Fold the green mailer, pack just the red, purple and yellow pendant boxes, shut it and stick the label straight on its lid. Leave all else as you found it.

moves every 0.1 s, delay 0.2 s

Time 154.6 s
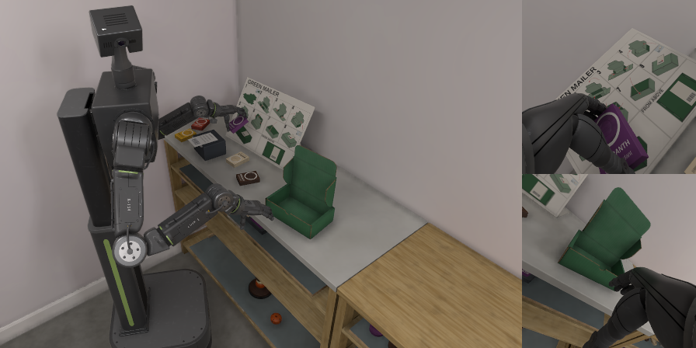C536 R497736509516598508589483542080t513490603i518589604m503590606r490590602l476588586e409714455 L475724654539590521421544457081t512511603i518412605m504413605r490414602l477418589e371725628

Lt500485503i500506502m499505500r500504501
hold
hold
hold
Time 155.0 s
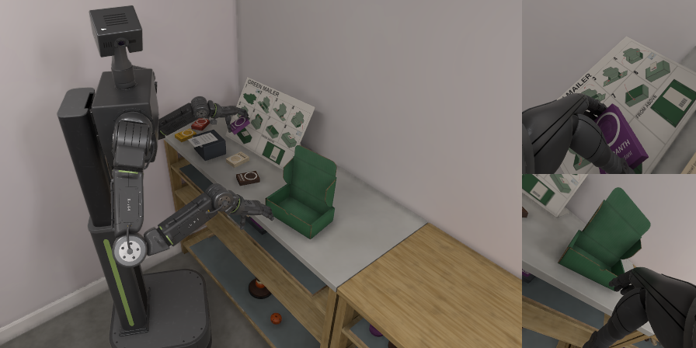C536 R497736509516598508589483542080t513490603i518589604m503590606r490590602l476588586e409714455 L476724652540589520420545460081t512511603i518412604m504414605r490414602l477418589e371725628

hold
L499500501
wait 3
B500498501
B500494503
B500488506
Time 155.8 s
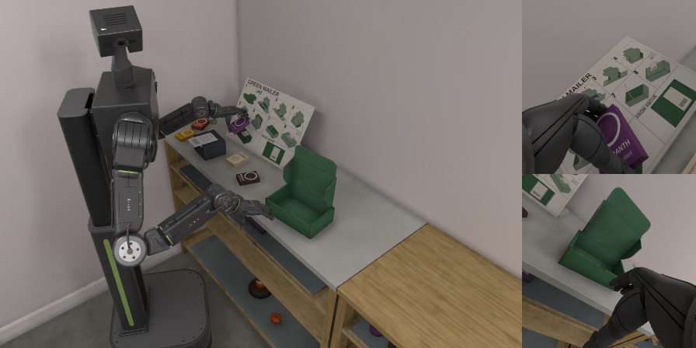C536 R497736509516598508589483542080t513490603i518589604m503590606r490590602l476588586e409714455 L476724652540589520420545460081t513511603i518412604m503414605r490414602l477418589e371724628

B499480509
B499473513
B499467516
B499462519
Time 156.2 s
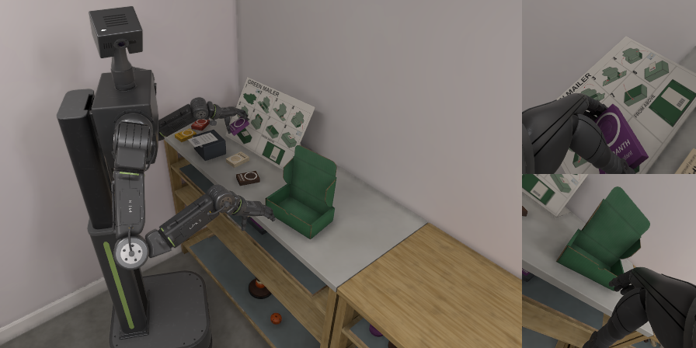C536 R498736507516598507588483544080t513490603i518589604m503590606r490590602l476588586e411714451 L475724650540589520421545458081t513511603i518412604m503414605r490414602l477418589e370724623

B499456521
B499451524
B500446526
B500442528
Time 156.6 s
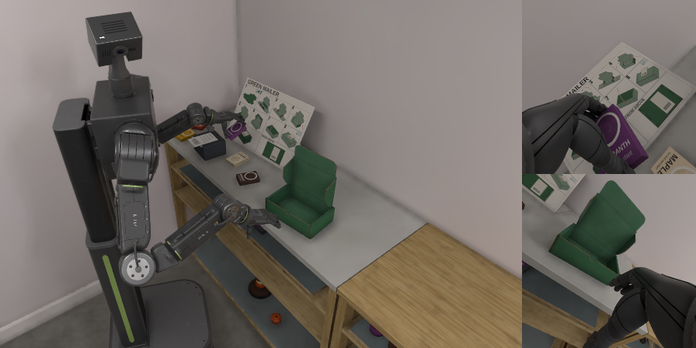C536 R503736497515598508586483549080t513490603i518589604m503590606r490590602l476588586e419714437 L472724638539589523423545454081t513511603i518412604m503414605r490414602l477418589e369724607

B499439530
Lt500486503m501505501r499503501 B499436532
B499434533
B500432533
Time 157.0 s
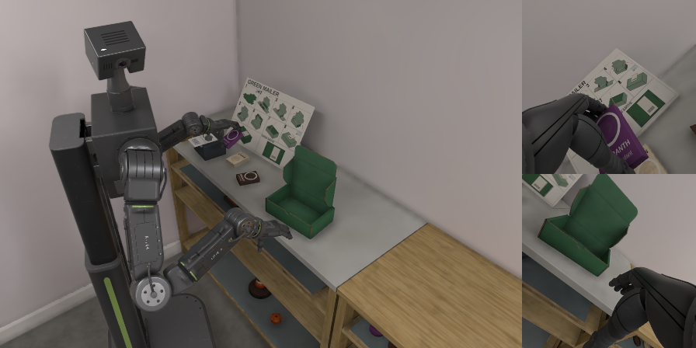C536 R512736483514598510581483556080t513490603i518589604m503590606r490590602l476588586e433714416 L470724621537589526427545448081t513511603i518412604m503414605r490414602l477418589e369724581

B500432533
B500431533
B499432533
B499433533
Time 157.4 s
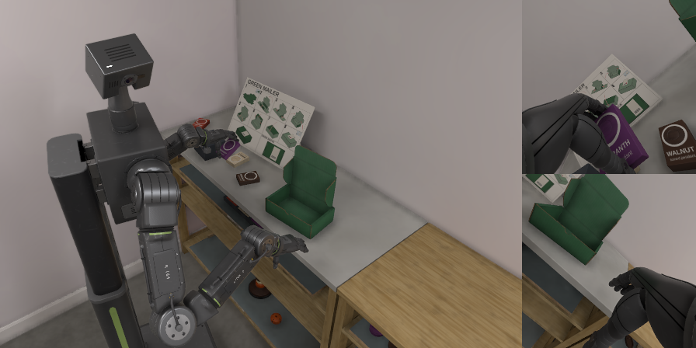C536 R524736468513598511575482563080t513490603i518589604m503590606r490590602l476588586e452714394 L468724601534589530433545441081t513511603i518412604m504414606r489414603l477418589e372724552

B499435532
B500437531
B500440529
B499444527
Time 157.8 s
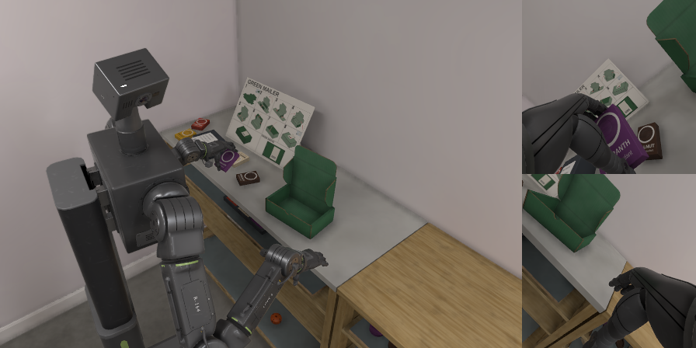C536 R537736454512598513569482570080t513490603i518589604m503590606r490590602l476588586e473714373 L468724580531589533439545435081t513511603i518412604m504414606r489414603l477418589e378724522

B499449525
B499454523
Lt499486503m499505501r501502500 B499459521
B499464518
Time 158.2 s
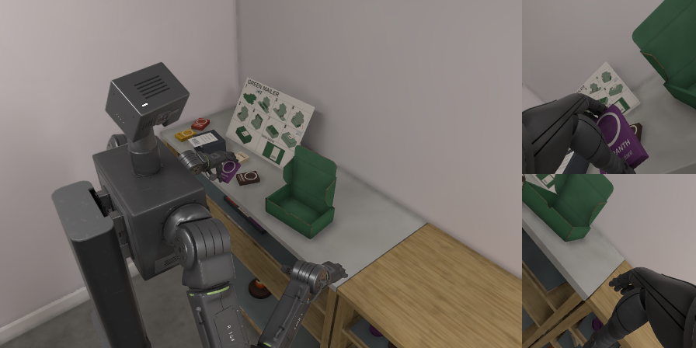C536 R550736443511598514563483576080t513490603i518589604m503590606r490590602l476588586e492714357 L471724563528589535445545430081t513511603i518412604m504414606r489414603l477418589e385724498

B500470514
B500477511
Lr500503501 B499484508
B499490505
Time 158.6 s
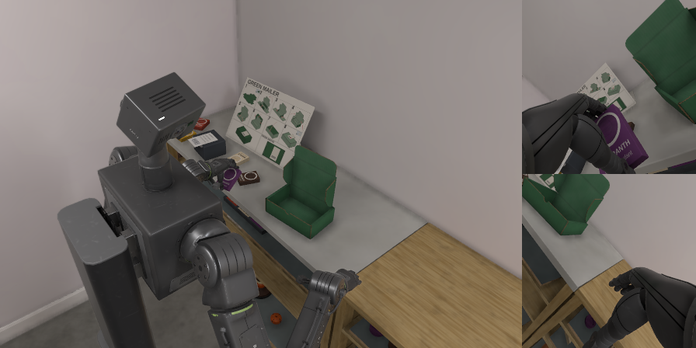C536 R558736436510598514558482579080t513490603i518589604m503590606r490590602l476588586e506714348 L472724553526589537449545427081t513511603i518412604m503414606r490414602l477418589e391724482

hold
hold
hold
hold
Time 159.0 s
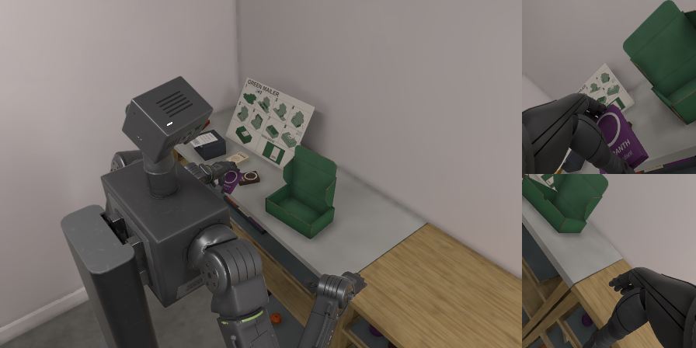C536 R560736435510598514557482580080t513490603i518589604m503590606r490590602l476588586e510714345 L473724549525589537450545426081t513511603i518412604m503414606r489414603l477418589e392724478

hold
L509501497499502501500
L519504496499503501500
L535507494498506502500
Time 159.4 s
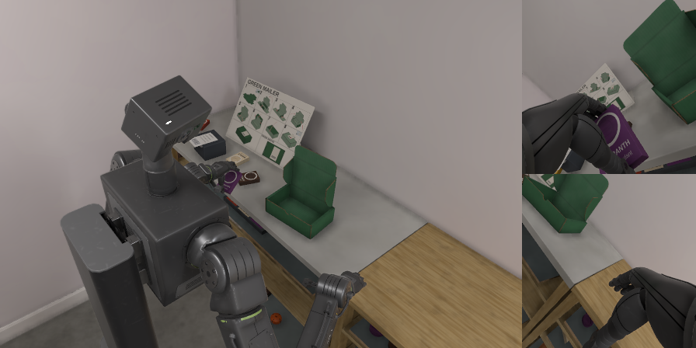C536 R560736435510598514557483580080t513490603i518589604m503590606r490590602l476588586e509714345 L473724550525589537450545426081t513511603i518412604m503414606r489414603l477418589e392724478

L546510492496508503500
L554512491496510504500
L556512490496510504500t498487503m501506500
L557512490496510504500
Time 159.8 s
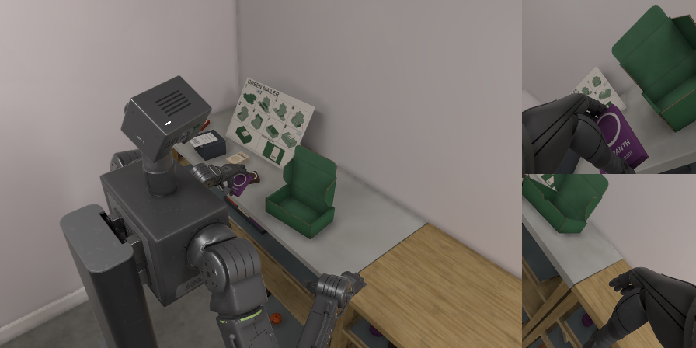C536 R560736435510598514557483580080t513490603i518589604m503590606r490590602l476588586e509714345 L483726548525591533444542428081t513511603i518412604m503414606r489414603l477418589e400726482

L557511490495510504500
L556511490495510504500
L555511490495510504500
L546509491496508503500e532492518
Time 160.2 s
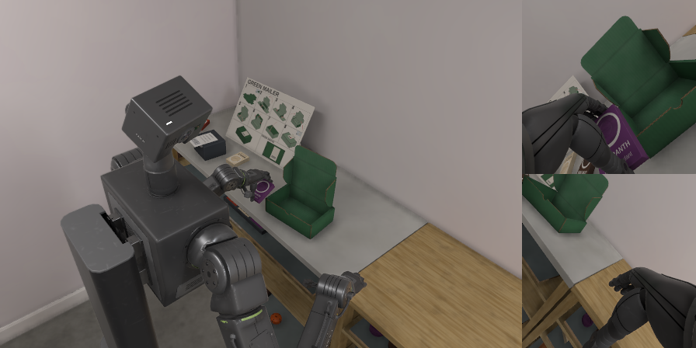C536 R560736435510598514557483580080t513490603i518589604m503590606r490590602l476588586e509714345 L504731544524594525434534434081t512512603i518412605m504414606r489414603l477418589e416727488

L534506493497506502500e520491520
L518503497t500485504i500506502m500504501r500502500e509493516
L506501499500502500500e503497508
hold
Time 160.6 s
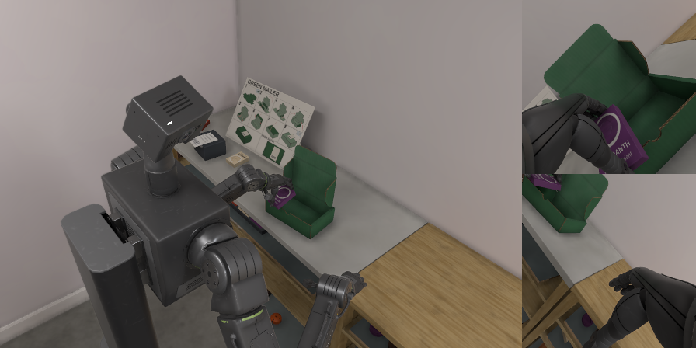C536 R560736435510598514557483580080t513490603i518589604m503590606r490590602l476588586e509714345 L522735541521596518426528439081t512512603i518412605m504414606r489414603l477418589e428725494

hold
Lt500486504r500503501
L500500501499500500500
L504500504497498502500
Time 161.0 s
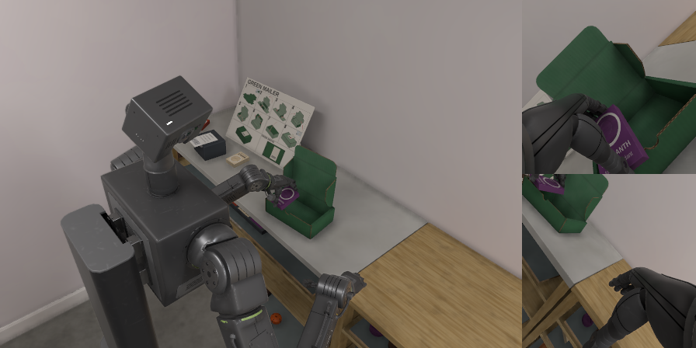C536 R560736435510598514557483580080t513490603i518589604m503590606r490590602l476588586e509714345 L523736541521596518425528440081t512512603i518412605m504414606r489414602l477418589e429724496

L509500509495495504500
L515501514493491507500e531488513
L519502517491490509500e535481521
L517505516491491509500e529479524
